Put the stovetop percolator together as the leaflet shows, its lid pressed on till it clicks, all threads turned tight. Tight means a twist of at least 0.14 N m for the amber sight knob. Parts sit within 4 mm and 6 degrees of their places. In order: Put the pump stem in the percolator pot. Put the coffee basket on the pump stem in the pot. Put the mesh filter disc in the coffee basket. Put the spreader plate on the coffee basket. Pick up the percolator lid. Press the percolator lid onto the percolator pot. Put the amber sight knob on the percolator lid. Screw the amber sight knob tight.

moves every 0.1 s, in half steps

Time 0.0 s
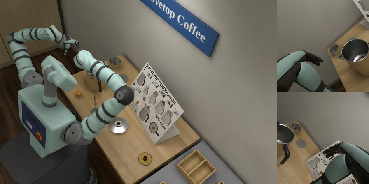C551 R460767500500600500571500570081t513490603i518589604m503590605e496729430 L413776554500600500429500430081t513510603i518411604m503410605e330762556

R500498497 L500496497
R498490496 L498490496
R498476493501500498500e491474488 L496476495501500498500e498480496
R496462492e483452480 L498460493e493458492
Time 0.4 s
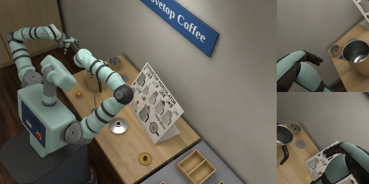C551 R460764500501600500571499570081t513490603i518589604m503590605e495726429 L413773554501600500429500430081t513510603i518411604m503410605e330760555

R494450491e480444480 L496448492e496448492
R498446493e483448482 L496446492e502454497
R501450498e485452486 L501450496e502456497
R504460501e490458490 L503458500e501458496
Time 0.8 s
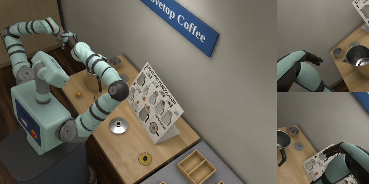C551 R459753499501600500571499570081t513490603i518589604m503590605e490714425 L412762553501600500429500430081t513510603i518411604m503410605e329749553

R503464500e492460491 L503462500e498460496
R501462498e492458491 L501464498e498460496
R500460497e489456492 L500460497e499458494
R500460497e489458492 L500458497e501456496
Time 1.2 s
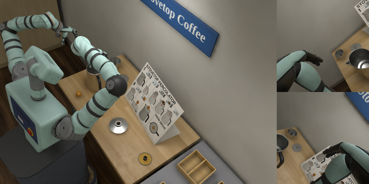C551 R459744500501600500571499570081t513490603i518589604m503590605e487704423 L412753554500600500429500430081t513510603i518411604m503410605e328739552

R501462498e492460494 L502462497e501458496
R504472498e494462495 L504470498e498460496
R504484501e497472498 L504484501e498470496
R503496500500500503500e500492500 L503496500499500502500
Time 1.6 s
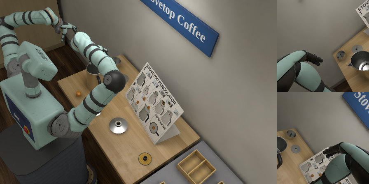C551 R460740500500600500571500570081t513490603i518589604m503590605e486695422 L413749554500600500429500430081t513510603i518411604m503410605e327731551

hold
R501496498500500500500
hold
hold
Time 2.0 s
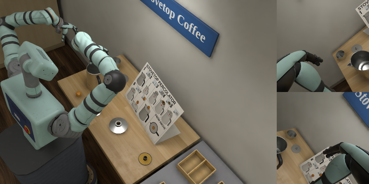C551 R460740501500600500571500570081t513490603i518589604m503590605e486696422 L413749554500600499429499430081t513510603i518411604m503410605e328731551

R498496493 B499499497
R499496494 B498497488
B495495476
B492492464
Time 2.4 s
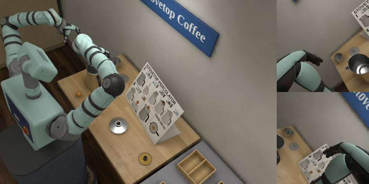C551 R464740495500600500575500566081t513490603i518589604m503590605e485696416 L420749551500600499425499434081t513510603i518411604m503410605e333731551

B490490453
B488488443
B486486435
B485485429
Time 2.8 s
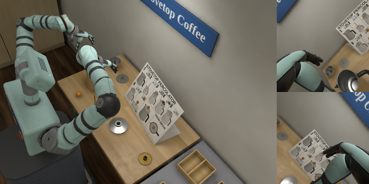C551 R474740471500600500586500551081t513490603i518589604m503590605e481696391 L441749534500600499414499449081t513510603i518411604m503410605e353731551

B484485426
B484485426
B484485428
B485485431
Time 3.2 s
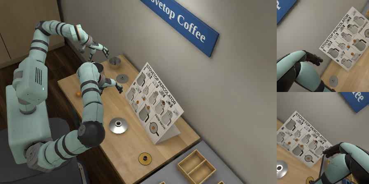C551 R479740440500600500595500531081t513490603i518589604m503590605e469696362 L461749509499600499405499469081t513510603i518411604m503410605e380731546

B486486436
B488488445
B490491455
B493493465
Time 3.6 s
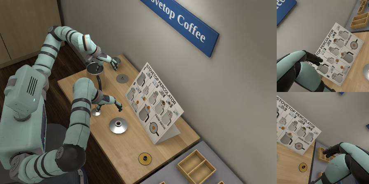C551 R479740418500600500599500515081t513490603i518589604m503590605e455696341 L472749489499600500401499485081t513510603i518411604m503410605e400731538

B496495478
B498498491
hold
L498498502
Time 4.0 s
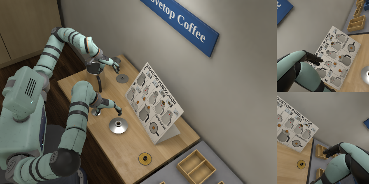C551 R479740415500600500599500512081t513490603i518589604m503590605e451696336 L474749486499600500401499488081t513510603i518411604m503410605e405731535

hold
hold
hold
hold
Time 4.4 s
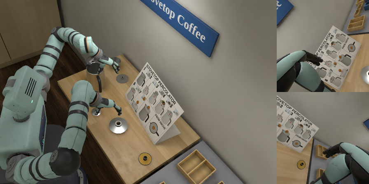C551 R479740415500600500599500512081t513490603i518589604m503590605e451696336 L474749486499600500401499488081t513510603i518411604m503410605e404731535

hold
hold
E501500
E514499
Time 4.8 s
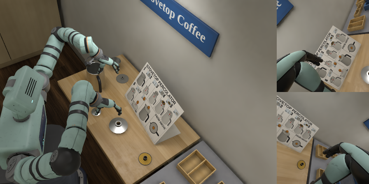C551 R479740415500600500599500512081t513490603i518589604m503590605e451696336 L474749486499600499401499488081t513510603i518411604m503410605e404731535

E540497
E572494
E604492
E628490
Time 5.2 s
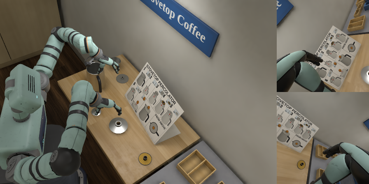C551 R479740415500600500599500512081t513490603i518589604m503590605e451696336 L474749486499600500401499488081t513510603i518411604m503410605e404731535

E641489
E642488
E631489
E608491
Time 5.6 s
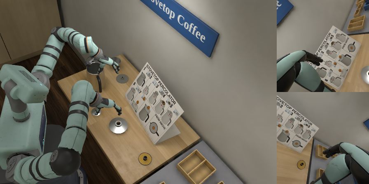C551 R479740415500600500599500512081t513490603i518589604m503590605e451696336 L474749486499600500401499488081t513510603i518411604m503410605e404731535

E576494
hold
hold
hold
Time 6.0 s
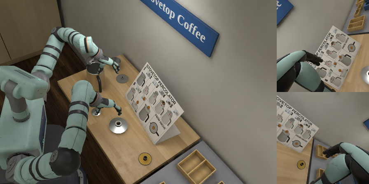C551 R479740415500600500599500512081t513490603i518589604m503590605e451696336 L474749486499600500401499488081t513510603i518411604m503410605e404731535

hold
hold
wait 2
L495488498500506500500t500496501i500504501m500504500
L488482499500512500500t500490501i500510501m500510500
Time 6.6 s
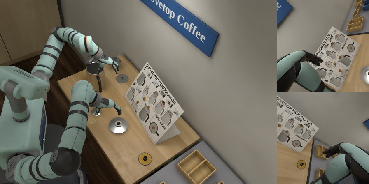C551 R479740415500600500599500512081t513490603i518589604m503590605e451696336 L473748486499600499400499491081t513508604i518414605m503413605e404731535

L480496500500516500500t500489501i500512501m500512500
L475516503500518500500t500487500i500512500m500512500
L471534504500524500500t500489500i500511500m500512500
L467548504500530500500t500489500i500511500m500512500
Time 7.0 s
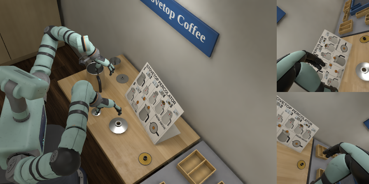C551 R479740415500600500599500512081t513490603i518589604m503590605e451696336 L468753487499600500400499508052t513493605i518429606m503428605e394731537

L465552505500532500500t500487500i500511500m500512500
L467552504500532500500t500489500i500512500m500512500
L469554503500534500500t500490500i500506500m500510500
L469556503500534500500t500497500i500506500m500505500
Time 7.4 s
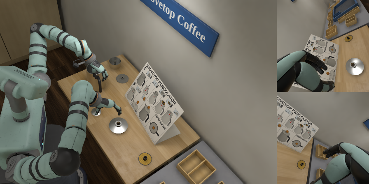C551 R479740415500600500599500512081t513490603i518589604m503590605e451696336 L461766489500600500405500533026t513481605i518441606m503442605e378726535

L471556504500534500500t500496500m500503500
L476556505500534500500t500498499i500504499
L478558504500532500500t500491498i500507498m500504499
L479560503500532500500t500499500i500501500m500501500
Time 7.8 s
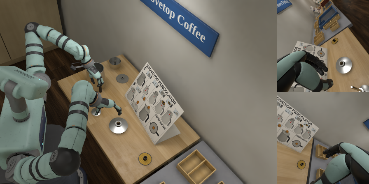C551 R479740415500600500599500512081t513490603i518589604m503590605e451696336 L456780490500600500417500555016t513475604i518447604m503445605e372724533

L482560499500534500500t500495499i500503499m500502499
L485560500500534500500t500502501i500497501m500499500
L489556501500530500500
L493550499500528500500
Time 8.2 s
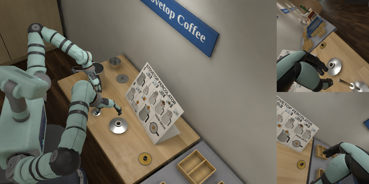C551 R479740415500600500599500512081t513490603i518589604m503590605e451696336 L454794491500600499432501574018t513476604i518445605m503445605e375726534

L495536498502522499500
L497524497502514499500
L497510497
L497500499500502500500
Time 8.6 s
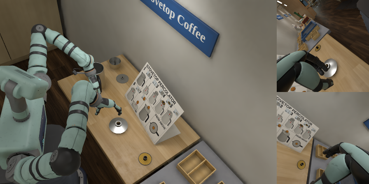C551 R479740415500600500599500512081t513490603i518589604m503590605e451696336 L453799491500600500439501580019t513477605i518445605m503445605e378729536

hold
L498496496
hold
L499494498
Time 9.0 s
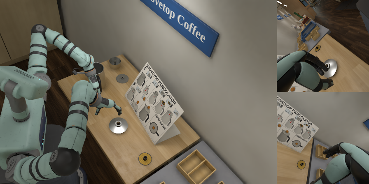C551 R479740415500600500599500512081t513490603i518589604m503590605e451696336 L453799490500600499440501580019t513477605i518445605m503445605e378729536

L498484501502492499500
L499472507502484499500
L501466522500478500500
L503468536500472500500
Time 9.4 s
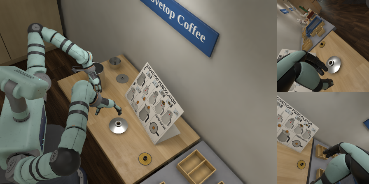C551 R479740415500600500599500512081t513490603i518589604m503590605e451696336 L454793494500600500429500571019t513477605i518445605m503445605e374726534

L505478548500466500500
L506488557501464502500
L508496560501466502500
L506504557502466499500
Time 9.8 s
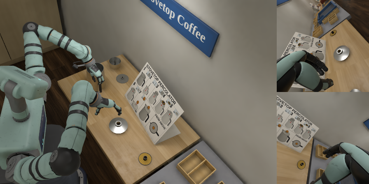C551 R479740415500600500599500512081t513490603i518589604m503590605e451696336 L456792507499600500413500550019t513477605i518445605m503445605e370723532

L505516548502466499500e495500498
L502524537502470499500
L501524522502478499500
L499520507500486500500
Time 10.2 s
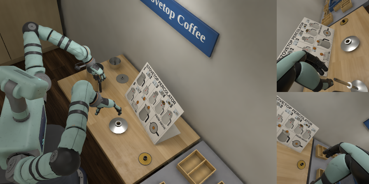C551 R479740415500600500599500512081t513490603i518589604m503590605e451696336 L457798515500600500405500531019t513477605i518445605m503445605e369723531

L498510501500492500500
hold
hold
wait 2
L497496497
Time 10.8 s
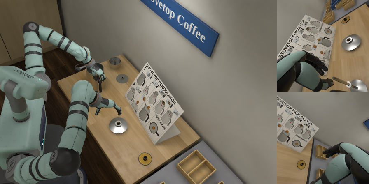C551 R479740415500600500599500512081t513490603i518589604m503590605e451696336 L457799515500600500404500529019t513477605i518445605m503445605e370723531

L496494495
hold
hold
L499508494
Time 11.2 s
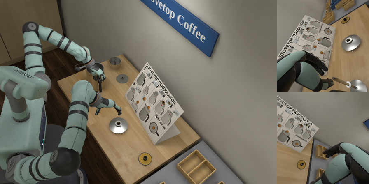C551 R479740415500600500599500512081t513490603i518589604m503590605e451696336 L456798515500600500404500529019t513477605i518445605m503445605e370722531

L500522491
L501528493
L498530496
L497524497
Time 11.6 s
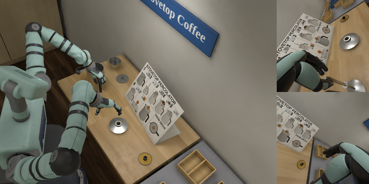C551 R479740415500600500599500512081t513490603i518589604m503590605e451696336 L457805514499600500404499529019t513477605i518445605m503445605e373724533

L497516497
L498506496
hold
hold
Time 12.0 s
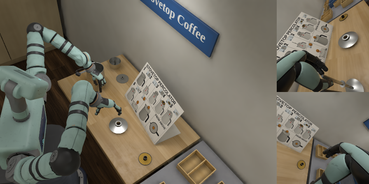C551 R479740415500600500599500512081t513490603i518589604m503590605e451696336 L457808514500600500404500529019t513477605i518445605m503445605e374725534

Lt500496500i500503500m500502500
Lt500494500i500506500m500504500
Lm500504500
Lt500495500i500506500m500504501
Lt500495500i500506500m500504500
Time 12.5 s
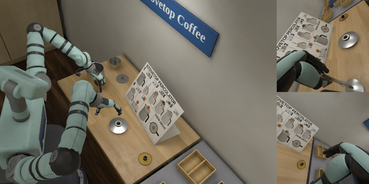C551 R479740415500600500599500512081t513490603i518589604m503590605e451696336 L457808514500600500404500529009t513471605i518451606m503449605e374725534

Lt500495500i500506500m500505500
Lt500495500i500506500m500506500
Lm500505500
Lt500496498m500501499
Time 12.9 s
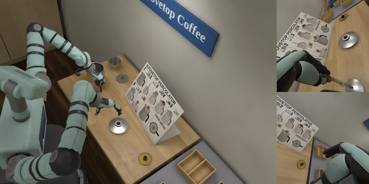C551 R479740415500600500599500512081t513490603i518589604m503590605e451696336 L457807514500600500404500529000t513468605i518457606m503454606e374725534

hold
hold
Lt500496499i500499500m500502499
Li500498500
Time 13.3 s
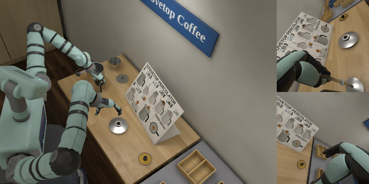C551 R479740415500600500599500512081t513490603i518589604m503590605e451696336 L457808514500600500404500529000t513467604i518459605m503452605e374725534

hold
hold
L499476498
L499452498500498500500
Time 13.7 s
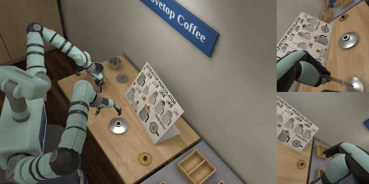C551 R479740415500600500599500512081t513490603i518589604m503590605e451696336 L457806514500600500404500529000t513467605i518459605m503452606e373725533

L497426499502496499500i500500499
L497408497500492500500
L498396496500490500500t500497499i500499500
L499390498500492500500
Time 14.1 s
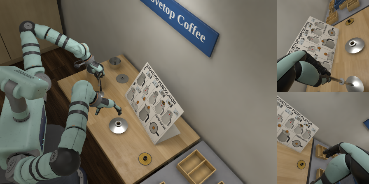C551 R479740415500600500599500512081t513490603i518589604m503590605e451696336 L457787514500600501403500524000t512467605i517460605m503452606e366719528

L500390500500492500500
L498392501500490500500
L497396503500490500500
L495404509500492500500
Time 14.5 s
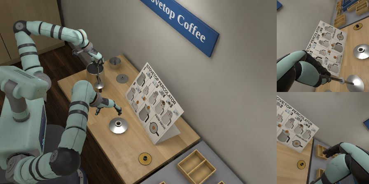C551 R479740415500600500599500512081t513490603i518589604m503590605e451696336 L456763514500600501401500517000t512467605i517461604m503452606e361716525

L493424519498492501500
L492446530498490501500e498502501
L487470543500490500500e493508503
L485490553502492499500e490514507
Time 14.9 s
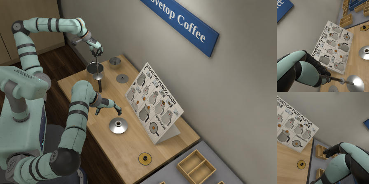C551 R479740415500600500599500512081t513490603i518589604m503590605e451696336 L455751521500600500400500510000t512468605i517461604m503452606e359716524

L481498564502492499500e492514506
L480498571500492500500
L482496570501494502500
L482496566503494501500
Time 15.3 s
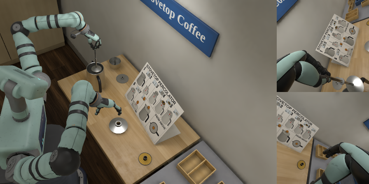C551 R479740415500600500599500512081t513490603i518589604m503590605e451696336 L451751537500600499400500505000t512468605i517461604m503452606e358719525

L484498556
L486502546
L489518534
L490532522
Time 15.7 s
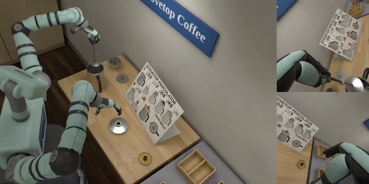C551 R479740415500600500599500512081t513490603i518589604m503590605e451696336 L448754548500600500400500503000t512468605i517461604m503452606e358720526

L493536510
L496534502
L497518499
hold
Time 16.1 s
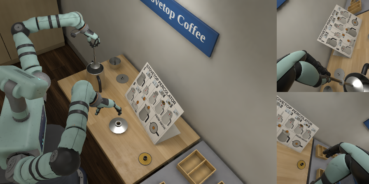C551 R479740415500600500599500512081t513490603i518589604m503590605e451696336 L448761550500600500400500503000t512467605i517461604m503452606e357720526

L498496496
hold
L498500496
L498516496
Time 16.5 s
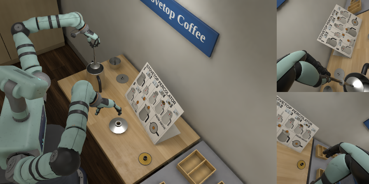C551 R479740415500600500599500512081t513490603i518589604m503590605e451696336 L448762550499600500400499503000t512467605i517461604m503452606e357720526

L497538495503500501500
L497560493504500500500
L497574493504500500500
L497580493504500500500
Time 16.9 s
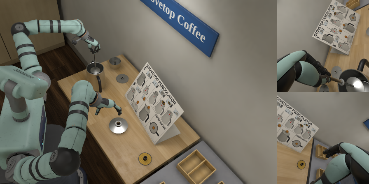C551 R479740415500600500599500512081t513490603i518589604m503590605e451696336 L448775549499600503400499503000t512467605i517461604m503452606e357721526

L497584493
L497584493504500500500
L497580493
L496570495
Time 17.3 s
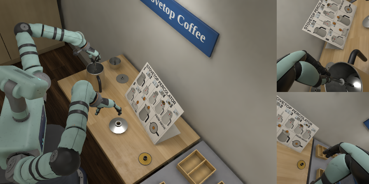C551 R479740415500600500599500512081t513490603i518589604m503590605e451696336 L448794548499600505400498503000t511468605i517461604m503452606e360722528

L496558495
L498538496
L499522498
L497514499
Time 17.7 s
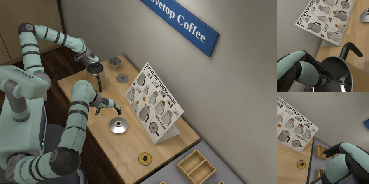C551 R479740415500600500599500512081t513490603i518589604m503590605e451696336 L447805548499600505400499503000t511468605i517461604m503452606e364724531

L497512497
L498506496
hold
hold
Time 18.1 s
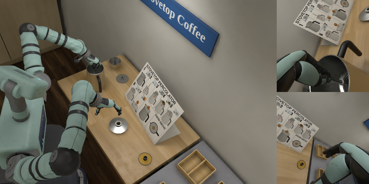C551 R479740415500600500599500512081t513490603i518589604m503590605e451696336 L447807548499600505400499503000t512467605i517461604m503452606e365724531

Lt501497499i500498500m500501499
Lt500499500i500499501
Lt500501500i500499500m500499500
Lt500502500i500498501m500499500
Lt500502500i500498501m500498500
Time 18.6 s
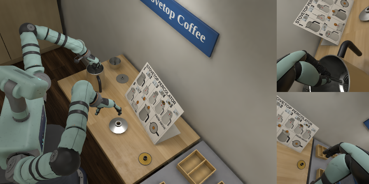C551 R479740415500600500599500512081t513490603i518589604m503590605e451696336 L447807548499600505400498503000t512469605i517460604m503451605e365724531

Lt500503500i500497501m500497500
Lt500505500i500493500m500494500
Lt501509500i500486501m500491500
Lt501507500i500486501m500494500
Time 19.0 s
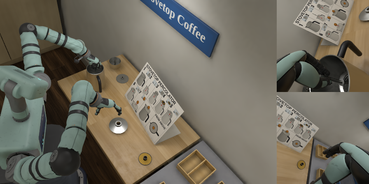C551 R479740415500600500599500512081t513490603i518589604m503590605e451696336 L447807548499600505400498503012t512474605i517454605m503445605e365724531

Li500490500m500498500
hold
hold
hold
hold
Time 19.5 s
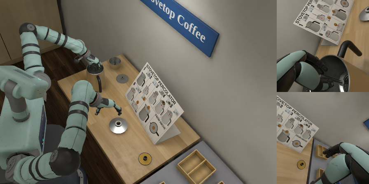C551 R479740415500600500599500512081t513490603i518589604m503590605e451696336 L447807548499600505400498503022t512478605i517444605m503443605e365724531

L497478499
L497456499t500501500i500499500m501499500
L502442504500494500500
L508440512500484500500
